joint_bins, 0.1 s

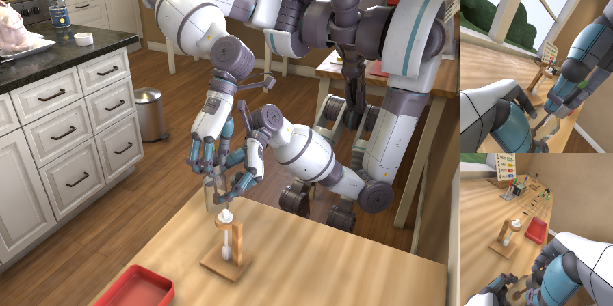R joints 148 40 -119 126 62 -66 90, 665 -71 144, 0 -1 -100, 100 6 0, 32, tips 22 30 153, 30 83 154, 6 83 154. L joints 43 1 -45 125 -46 -90 118, 658 -69 62, 79 -40 -46, -43 -90 4, 32, tips 21 -21 153, 22 -92 154, 9 -56 79. Torso joints 386. Base. Camera 1212 386 636, -67 -50 -54, -59 80 -1

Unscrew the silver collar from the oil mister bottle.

129 133 125 125 137 148 92 38 128 127 128 128 128 128 128 129 128 128 128 128 128 128 128 128 37 128 128 128 128 128 128 128 128 128 128 128 128 128
